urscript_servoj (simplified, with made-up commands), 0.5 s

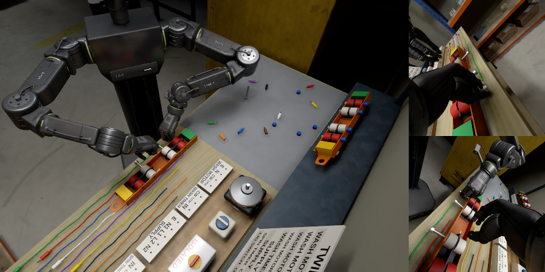R joints 93 33 -95 88 125 -67 -70, 497 -42 971, 7 4 -100, -43 90 0, 21, tips 13 23 105, 20 56 106, 5 57 106, -8 34 56, -18 33 50. L joints 79 50 -97 136 48 -55 38, 382 58 890, 5 3 -100, -55 84 0, 5, tips 12 -29 105, 20 -46 106, 6 -47 106, -9 -36 47, -18 -35 43. Torso joints 692. Base. Camera 1046 -38 1748, -57 22 -79, 35 94 1
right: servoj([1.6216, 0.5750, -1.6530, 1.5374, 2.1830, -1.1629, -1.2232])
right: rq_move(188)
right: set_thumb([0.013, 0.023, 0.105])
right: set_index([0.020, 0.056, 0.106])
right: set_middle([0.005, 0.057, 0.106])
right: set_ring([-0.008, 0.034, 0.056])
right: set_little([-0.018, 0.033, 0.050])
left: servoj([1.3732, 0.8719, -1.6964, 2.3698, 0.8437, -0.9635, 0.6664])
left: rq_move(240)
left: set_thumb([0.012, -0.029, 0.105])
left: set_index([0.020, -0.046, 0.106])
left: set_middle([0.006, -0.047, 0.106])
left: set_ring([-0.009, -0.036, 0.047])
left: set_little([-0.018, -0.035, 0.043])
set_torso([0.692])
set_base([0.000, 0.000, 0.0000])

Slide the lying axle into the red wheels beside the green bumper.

right: set_thumb([0.012, 0.022, 0.104])
right: set_ring([-0.008, 0.034, 0.055])
left: servoj([1.3821, 0.8863, -1.6955, 2.3443, 0.8724, -0.9398, 0.6275])
left: rq_move(195)
left: set_thumb([0.012, -0.022, 0.105])
left: set_index([0.020, -0.056, 0.106])
left: set_middle([0.006, -0.055, 0.106])
left: set_ring([-0.009, -0.036, 0.049])
left: set_little([-0.018, -0.035, 0.044])
set_base([0.000, 0.000, -0.0001])
